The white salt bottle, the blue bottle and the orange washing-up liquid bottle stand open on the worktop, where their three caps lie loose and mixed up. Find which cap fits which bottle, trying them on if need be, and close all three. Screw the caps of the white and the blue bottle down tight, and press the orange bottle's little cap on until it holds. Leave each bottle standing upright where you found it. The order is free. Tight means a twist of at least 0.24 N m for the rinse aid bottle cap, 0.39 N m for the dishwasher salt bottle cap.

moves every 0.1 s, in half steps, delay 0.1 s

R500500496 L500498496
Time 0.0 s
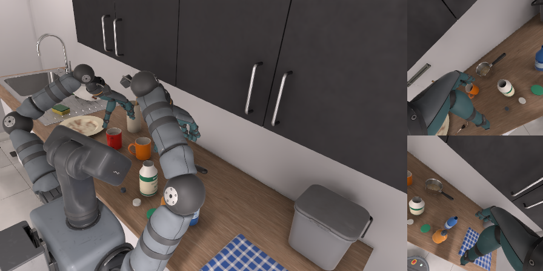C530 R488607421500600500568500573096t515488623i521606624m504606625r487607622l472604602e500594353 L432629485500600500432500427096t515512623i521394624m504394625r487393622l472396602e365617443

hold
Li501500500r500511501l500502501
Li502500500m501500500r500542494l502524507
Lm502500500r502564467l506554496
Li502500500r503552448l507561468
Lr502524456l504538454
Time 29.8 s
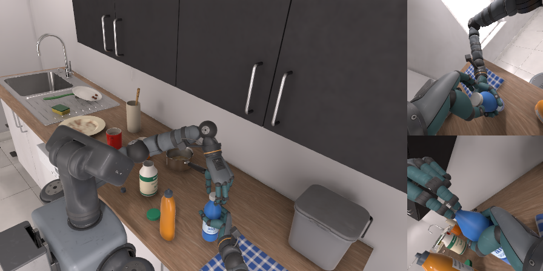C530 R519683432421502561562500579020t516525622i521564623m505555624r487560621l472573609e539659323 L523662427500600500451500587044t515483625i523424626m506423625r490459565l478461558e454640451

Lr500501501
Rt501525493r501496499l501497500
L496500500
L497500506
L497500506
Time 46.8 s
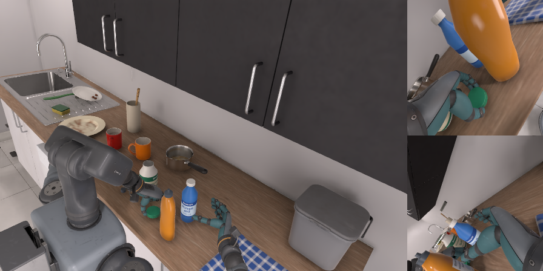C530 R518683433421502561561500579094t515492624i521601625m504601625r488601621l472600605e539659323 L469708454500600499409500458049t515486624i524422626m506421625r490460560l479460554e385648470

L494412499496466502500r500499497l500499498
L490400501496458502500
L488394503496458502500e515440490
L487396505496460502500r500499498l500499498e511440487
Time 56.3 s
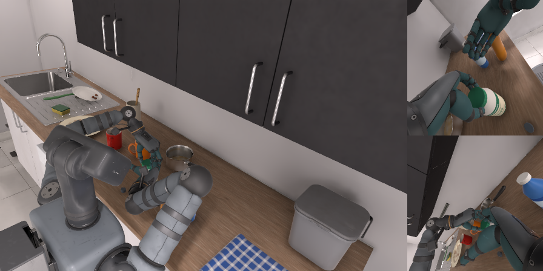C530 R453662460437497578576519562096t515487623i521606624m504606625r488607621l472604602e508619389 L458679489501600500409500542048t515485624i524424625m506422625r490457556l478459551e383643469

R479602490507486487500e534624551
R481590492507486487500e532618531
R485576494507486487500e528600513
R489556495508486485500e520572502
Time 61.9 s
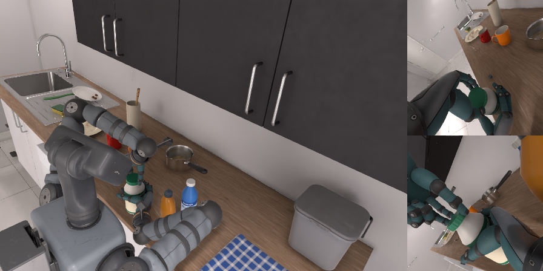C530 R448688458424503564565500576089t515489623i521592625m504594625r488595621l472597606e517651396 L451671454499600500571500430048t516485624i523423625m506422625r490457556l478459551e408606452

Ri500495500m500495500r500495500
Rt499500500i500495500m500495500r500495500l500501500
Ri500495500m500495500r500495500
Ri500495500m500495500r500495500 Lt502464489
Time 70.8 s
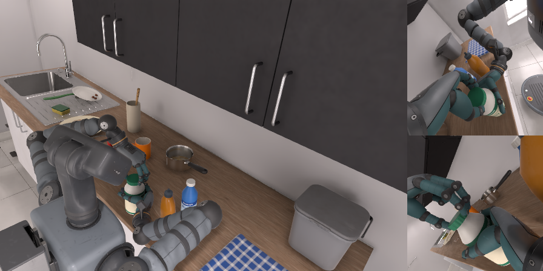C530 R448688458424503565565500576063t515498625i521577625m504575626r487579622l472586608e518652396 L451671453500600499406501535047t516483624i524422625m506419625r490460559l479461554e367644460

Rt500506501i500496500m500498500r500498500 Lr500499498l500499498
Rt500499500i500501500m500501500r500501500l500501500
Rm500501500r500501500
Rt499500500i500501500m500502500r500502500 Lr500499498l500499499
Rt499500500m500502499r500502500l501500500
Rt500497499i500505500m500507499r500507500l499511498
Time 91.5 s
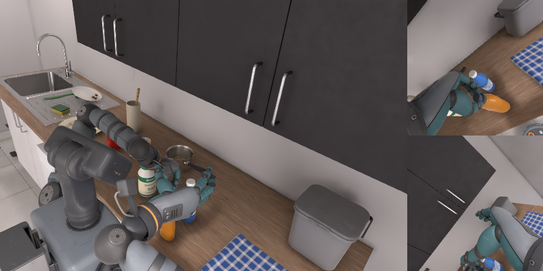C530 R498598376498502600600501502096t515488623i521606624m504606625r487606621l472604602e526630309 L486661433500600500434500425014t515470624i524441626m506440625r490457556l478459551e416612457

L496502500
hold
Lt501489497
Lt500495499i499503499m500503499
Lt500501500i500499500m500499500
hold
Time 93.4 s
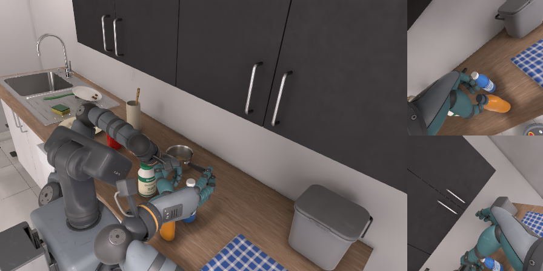C530 R498598376498502600600501502096t515488623i521606624m504606625r487606621l472604602e526630309 L485656433500600500434500425030t515476624i524431626m506431625r490459564l479461559e415611456

Ll500500501
Lr500501501
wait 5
Lt500495500i499506500m500505500
hold
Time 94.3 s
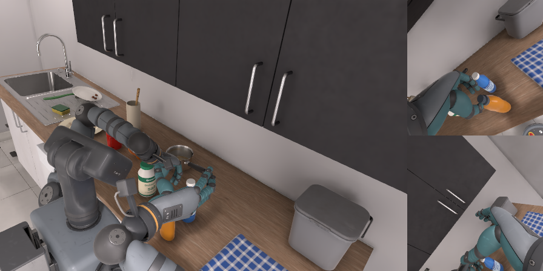C530 R499598377498502600600501502096t515488623i521606624m504606625r487606621l472604602e526630309 L485656433500600500434500425028t515475624i524432626m506432625r490460566l478461560e415611456

Lt500495500i500507500m500505500
Lt500496500i500507500m500505500
Lt500496500i500506500m500505500
Lt500496500i500507500m500505500
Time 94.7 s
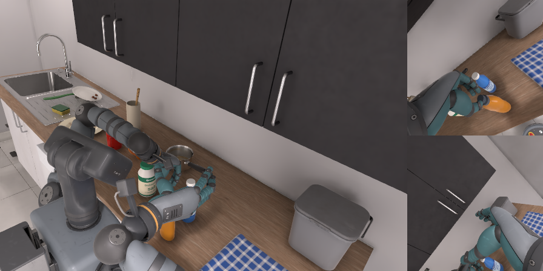C530 R499598377498502600600501502096t515488623i521606624m504606625r487606621l472604602e526630309 L485656433500600500434500425014t515469624i524441626m506439626r490460566l478461560e415611456

Lt500496500i500507500m500506500
Lt500496500i500507499m500505500
Lt500495500i500505499m500506500
Lt500495500m500506500
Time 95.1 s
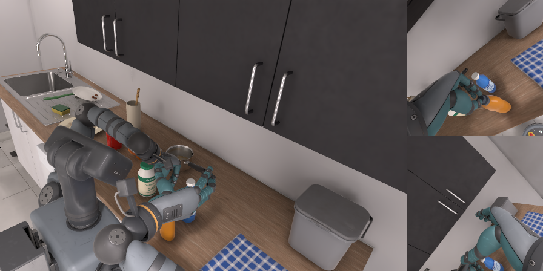C530 R499598377498502600600501502096t515488623i521606624m504606625r487606621l472604602e526630309 L485656433500600500434500425002t516464624i524449625m506445626r490460566l478461560e415611456

Lt499495500
Lt499495500
L498502498t500498500m500501499
L498508498t501495498i499503499m500503498r500500499l501500499
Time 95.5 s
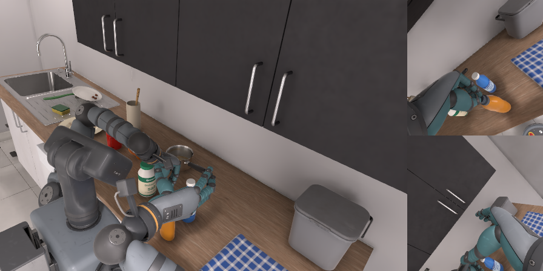C530 R498598377498502600600501502096t515488623i521606624m504606625r487606621l472604602e526630309 L486656433500600500434500425000t515460625i524449625m506449626r490460566l478461560e415611456

L496514498t501490496i498505498m500505497r500500497l501500497
L496514500t501487495i498507498m500506497
L496514500t500496499i499502499m500502499r500500497l501500497
L496520500t501493498i499503499m499503499r500500497l501500497
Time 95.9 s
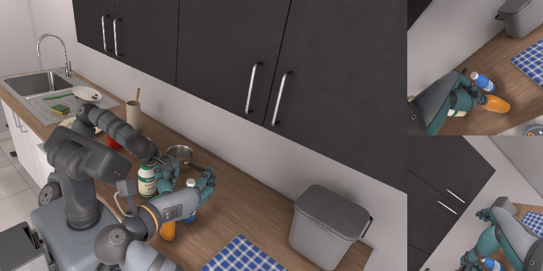C530 R498598376498502600600501502096t515488623i521606624m504606625r487606621l472604602e526630309 L486658432501600500434501425000t515458624i523451625m507451624r490460563l479461557e416611457

L496524500t501488496i499505498m499505498
L494528501r500500497l500500498
L494530503m500504498r500499497l500500498
Ll500499498
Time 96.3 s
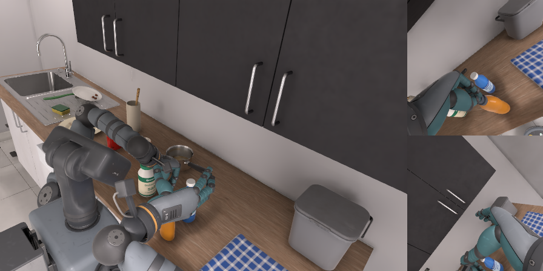C530 R498598376498502600600501502096t515488623i521606624m504606625r487606621l472604602e527630309 L486658432502600500434502425000t515458624i524452625m506452624r490460559l479461554e416612457

hold
Lr500499498l500499498
hold
L496526502t501489496i498504498m499503498
L496514500t501498498i501494501m500496500r500501502l500500502
L494504501t500511500i502483502m501484501r500501506l500501503
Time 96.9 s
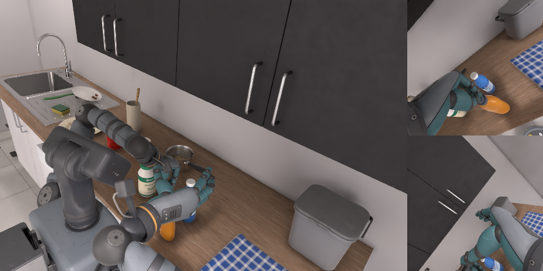C530 R498598376498502600600501502096t515488623i521606624m504606625r487606621l472604602e527630309 L486658432501600500434501425000t515458624i523450625m506450624r490459557l478460552e416612457

L494496501t500519501i501480501m501479502r500501505l500501506
L494492501i501483501m500483501l500501504
L494492499i500485499r500500502
L496492498t500504500i499494499r500500502l501500502
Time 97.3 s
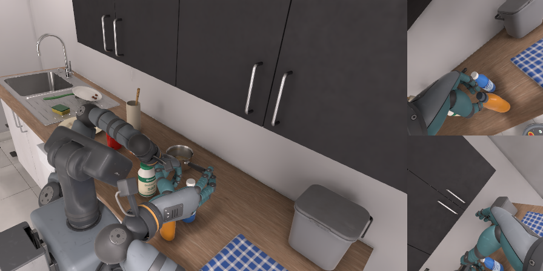C530 R499598377498502600600501502096t515488623i521606624m504606625r487606621l472604602e526630309 L485657432500600500433500425030t515476625i525431626m506430625r490460562l478461557e416611456

Li499498500
L496498500r500500502
Li500502500r500500502l500500501
L496502500l500500501e498496496
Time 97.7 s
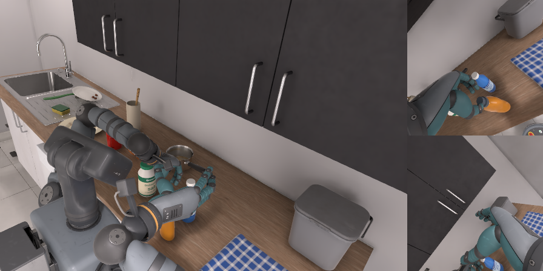C530 R499598377498502600600501502096t515488623i521606624m504606625r487606621l472604602e526630309 L485657432500600500434500425033t515477624i524429626m506429625r490460565l479461559e415611456

L498504500
L498506498
L496510498
L496514500
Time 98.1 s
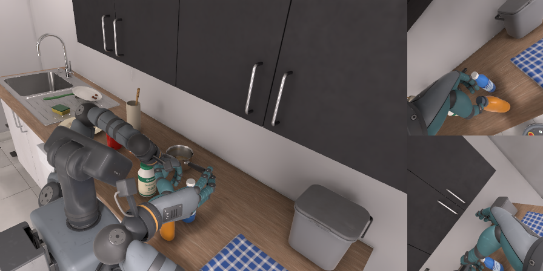C530 R498598376498502600600501502096t515488623i521606624m504606625r487606621l472604602e526630309 L485658432500600500434500425033t515477624i524429625m506429625r490460566l479461559e415611456

L496514500
L496514500
L498510500
L498506500
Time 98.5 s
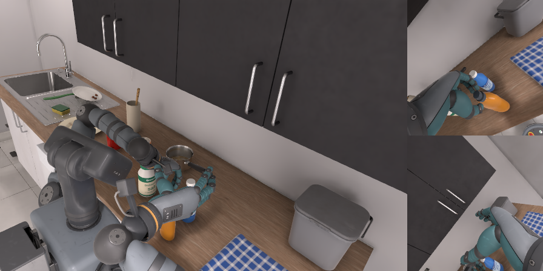C530 R498598377498502600600501502096t515488623i521606624m504606625r487606621l472604602e526630309 L485661432500600500434500425033t515477624i524429625m506429625r490460566l479461559e416612457

hold
hold
hold
hold
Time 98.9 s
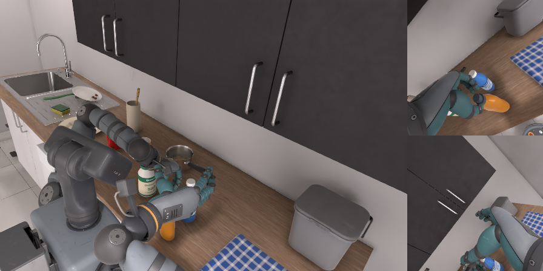C530 R499598377498502600600501502096t515488623i521606624m504606625r487606621l472604602e526630309 L485661432500600500434500425033t515477624i524429625m506429625r490460566l479461559e416612457

hold
hold
Lt500497500i500502500m500502500
Lt500495500i500504500m500505500
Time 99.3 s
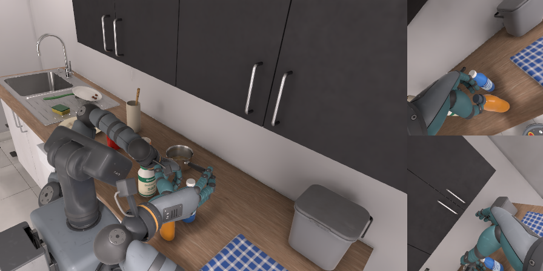C530 R499598377498502600600501502096t515488623i521606624m504606625r487606621l472604602e526630309 L485661432500600500434500425032t515477624i524430625m506430625r490460566l479461559e416612457

Lt500495500i500504500
Lt500495500i500504500m500505500
Lt500501500i500504500m500505500
Li500504500m500505500
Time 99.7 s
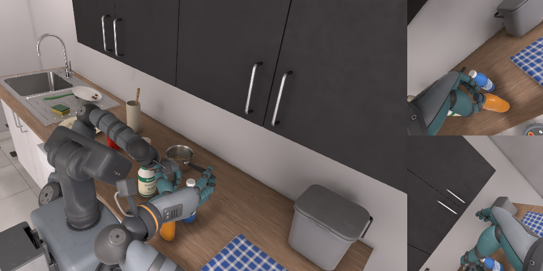C530 R499598377498502600600501502096t515488623i521606624m504606625r487606621l472604602e526630309 L485661432500600500434500425021t515471625i524435625m506436625r490460566l479461559e416612457

Li500504500m500505500
Li500505500m500499500
Li500505500m500498500
Li500505500m500498500
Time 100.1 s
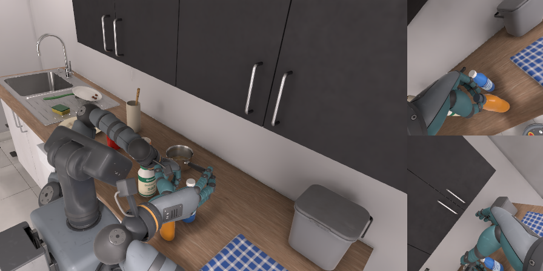C530 R499598377498502600600501502096t515488623i521606624m504606625r487606621l472604602e526630309 L485661432500600500434500425020t515474624i524440625m506437625r490460566l479461559e416612457

Li500505500
Lt500497500i500501500m500501500
Lt501492499i499502499m500503499r500500499l500500499
Lr500500497l500500497
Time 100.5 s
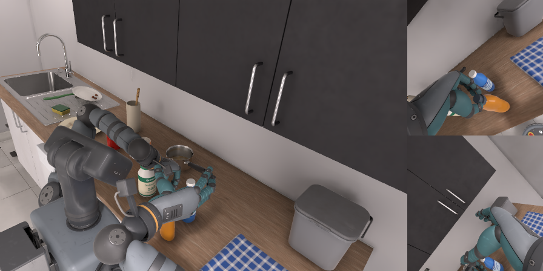C530 R499598376498502600600501502096t515488623i521606624m504606625r487606621l472604602e526630309 L485661432500600500434500425018t515473625i524442626m506438625r490460566l479461559e416612457

Lt501493498i499505498m500503499
L496496498i499506498m500503499r500500497
L496494500t500493498m500504499r500500497l501499498
L498490500t501491498i499506498l501499498
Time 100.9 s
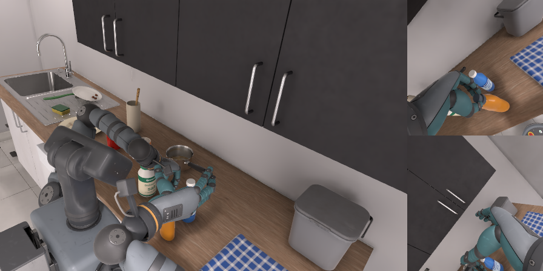C530 R499598377498502600600501502096t515488623i521606624m504606625r487606621l472604602e526630309 L485661432500600500433500425016t515472624i524442625m506439625r491460562l479461556e416612457

L498488500t501489498i499506498m500504499r500500497l501499498
Lt501488497i498507498m500505498r500500497l500500498
Lt501487497l500500498
Li498508497m499506497r499499498l500500498
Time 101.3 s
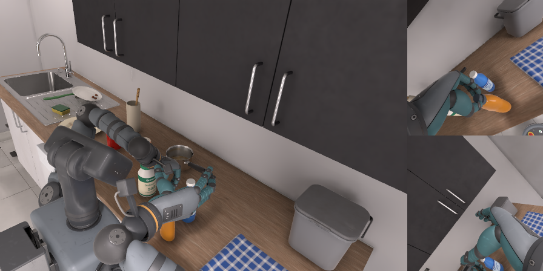C530 R499598377498502600600501502096t515488623i521606624m504606625r487606621l472604602e526630309 L485660432500600500433500425015t515471624i524442626m507439625r491460558l479460553e416612456

Ll500499498
L496496500
Lr500499499
hold
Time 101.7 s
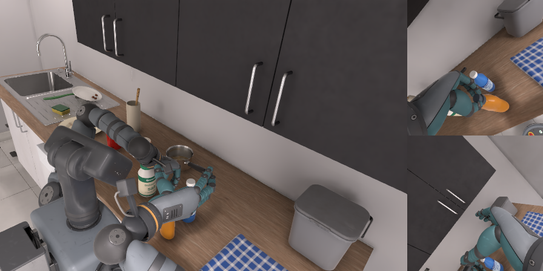C530 R499598377498502600600501502096t515488623i521606624m504606625r487606621l472604602e526630309 L485660432500600500434500425014t515471624i524443625m506440625r490459557l478459552e416612456

hold
Lr500499499l500499499
hold
L496500498
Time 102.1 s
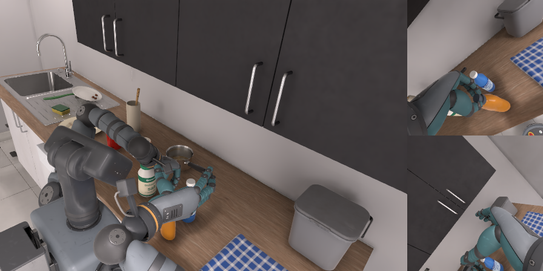C530 R499598377498502600600501502096t515488623i521606624m504606625r487606621l472604602e526630309 L485660432500600500434500425014t515471624i524443625m506440625r490458556l478458551e416612456

L496504498
L498506500
L498504500
L496502498
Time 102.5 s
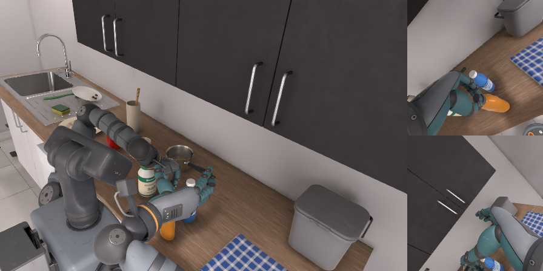C530 R499598377498502600600501502096t515488623i521606624m504606625r487606621l472604602e526630309 L485661432500600500434500425014t515471624i524443625m506440625r490458556l478458551e416612457

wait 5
L496502500t501489497i499506498m500504498r500499500
Lt500495499i500502499m500502499
Lt500501500i500499500m500499500r500501500
Lm500499500r500501500
Lt500502500i499499500m500498500
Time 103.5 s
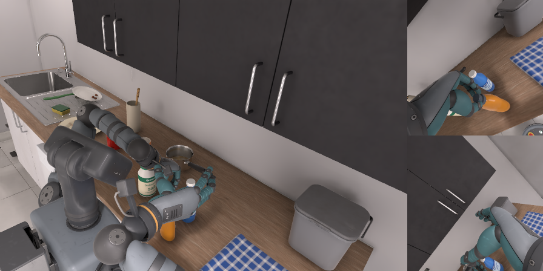C530 R499598376498502600600501502096t515488623i521606624m504606625r487606621l472604602e526630309 L485661432500600500434500425018t514473625i524441625m506438625r490458556l478458551e416612457

Lt500502500i500498500m500498500
Lt500504500i500495500m500495500
Lt500509500i500486500m500490501r500501502l500501501
Lt501507500i500486500m500490501r500501506l501502505
Lt501504500r500501505l501503505
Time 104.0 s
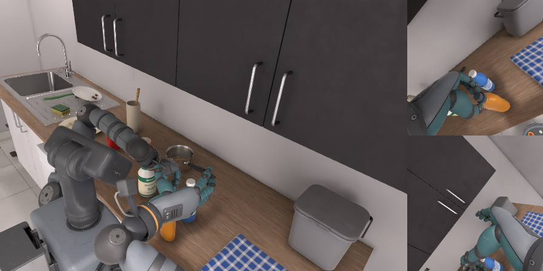C530 R499598377498502600600501502096t515488623i521606624m504606625r487606621l472604602e526630309 L485662432500600500434500425036t514480625i524429625m506429625r490459558l478459552e416612457

Li500497500l501501506
Lt500499500r500500502l500501504
L498498500r500500502l500500503
L498490500
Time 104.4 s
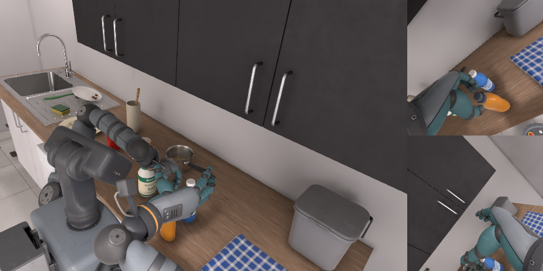C530 R498598377498502600600501502096t515488623i521606624m504606625r487606621l472604602e526630309 L485661432500600500434500425039t515480625i524426625m506426626r490459563l479461558e416612457

L496478500m501500500r500500502l500500501
L494460501r500500502
L490444505498496496500
L476440517496492496500r500500502
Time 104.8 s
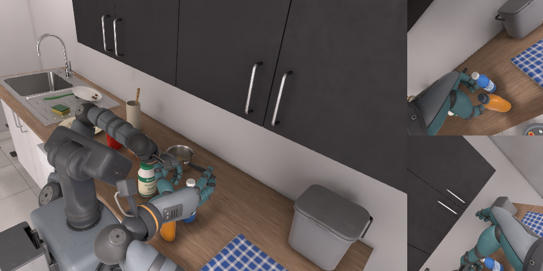C530 R499598376498502600600501502096t515488623i521606624m504606625r487606621l472604602e526630309 L485653433501600499434500425038t515480625i524426625m507426626r490459565l478461559e414610456

L457442531498488496500
L452466539500484498500e452500503
L456498541500482502500
L465512534502484504500
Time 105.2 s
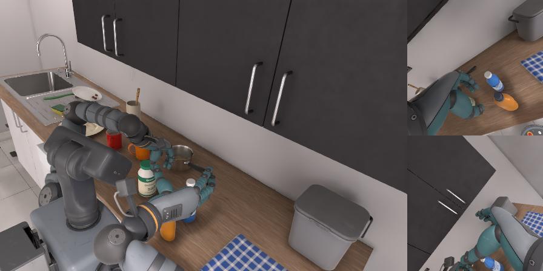C530 R498598377498502600600501502096t515488623i521606624m504606625r487606621l472604602e526630309 L476646441502600498443500418038t515480625i524426625m507426626r490459566l478461559e404611457

L475512525502484504500
L485506514502488504500
hold
hold
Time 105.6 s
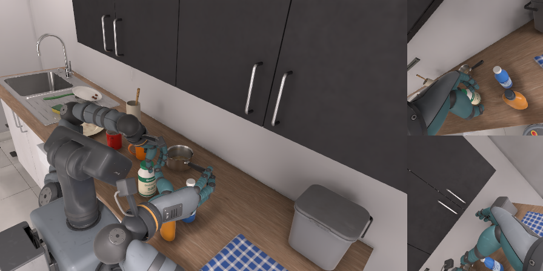C530 R498598377498502600600501502096t515488623i521606624m504606625r487606621l472604602e526630309 L472648444500600500450500413038t515480625i524426625m507426626r490459566l478461559e403611457

hold
L496500498
hold
hold
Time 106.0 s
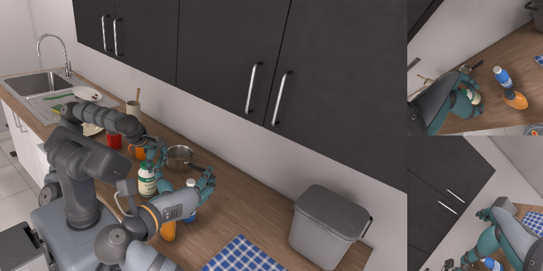C530 R498598377498502600600501502096t515488623i521606624m504606625r487606621l472604602e526630309 L472648444500600500450500413038t515480625i524426625m507426626r490459566l478461559e403611457

hold
hold
hold
hold
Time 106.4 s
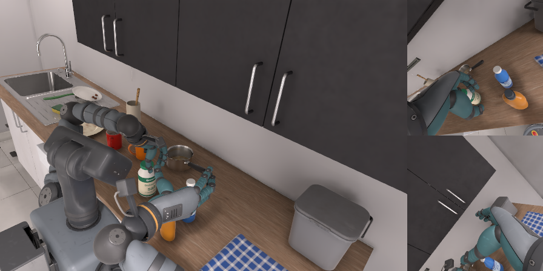C530 R498598377498502600600501502096t515488623i521606624m504606625r487606621l472604602e526630309 L472648444500600500450500413038t515480625i524426625m507426626r490459566l478461559e403611457

hold
hold
hold
hold
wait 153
done
